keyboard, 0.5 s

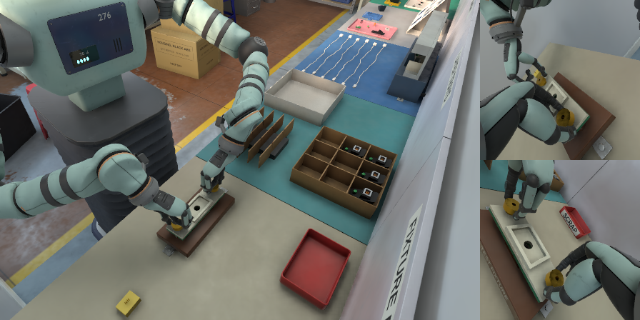R -127 590 373, 0 100 1, 97 0 -25, 16, tips 13 19 104, 13 60 105, 6 36 62. L -49 591 490, 1 100 1, 64 -1 77, 16, tips 13 -19 104, 13 -60 105, 6 -36 62. Base. Camera 657, 2 71 71, 100 -3 0

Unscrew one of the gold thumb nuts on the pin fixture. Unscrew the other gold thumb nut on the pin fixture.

R> q3 x16 thumb 1 9 -2 index 1 -9 -2 middle 0 0 -1 L> s1 q4 x16 thumb 1 -9 -2 index 2 11 -3 middle 1 0 -2
